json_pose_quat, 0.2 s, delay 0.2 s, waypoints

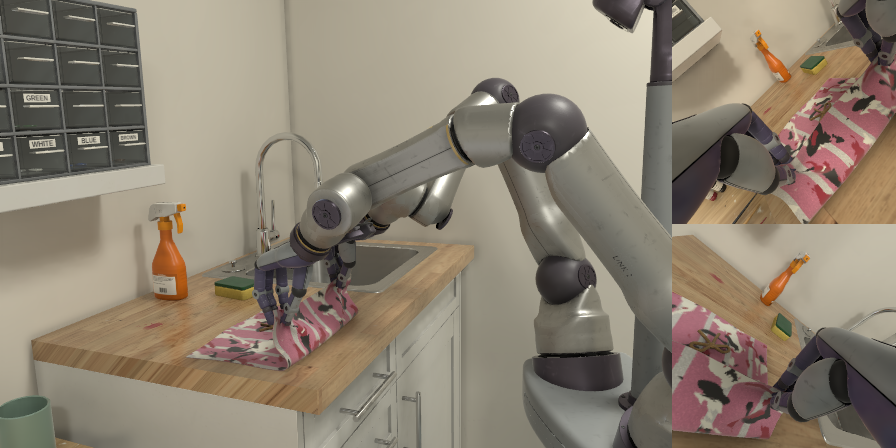R 465 -259 83, 5 -23 -97, 67 -71 20, 0, tips 17 43 137, 23 55 138, 6 53 138, -12 53 134. L 569 -62 83, 10 -11 -99, -65 75 -15, 0, tips 15 -46 137, 23 -57 139, 6 -57 139, -12 -53 134. Camera 548 924 411, -7 -98 -18, -100 8 -4
{"right": {"position": [0.465, -0.259, 0.083], "rotation": [0.117, 0.925, 0.362, -0.018], "gripper": 0.000, "thumb": [0.017, 0.043, 0.137], "index": [0.023, 0.055, 0.138], "middle": [0.006, 0.053, 0.138], "ring": [-0.012, 0.053, 0.134]}, "left": {"position": [0.569, -0.062, 0.083], "rotation": [0.028, -0.349, 0.934, -0.071], "gripper": 0.000, "thumb": [0.015, -0.046, 0.137], "index": [0.023, -0.057, 0.139], "middle": [0.006, -0.057, 0.139], "ring": [-0.012, -0.053, 0.134]}}

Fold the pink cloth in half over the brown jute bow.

{"right": {"position": [0.542, -0.301, 0.078], "rotation": [0.100, 0.879, 0.465, 0.034], "thumb": [0.020, 0.075, 0.123], "index": [0.021, 0.037, 0.130], "middle": [0.005, 0.043, 0.133], "ring": [-0.013, 0.054, 0.134]}, "left": {"position": [0.645, -0.103, 0.079], "rotation": [0.046, -0.460, 0.882, -0.090], "thumb": [0.020, -0.077, 0.122], "index": [0.021, -0.038, 0.130], "middle": [0.005, -0.045, 0.133]}}
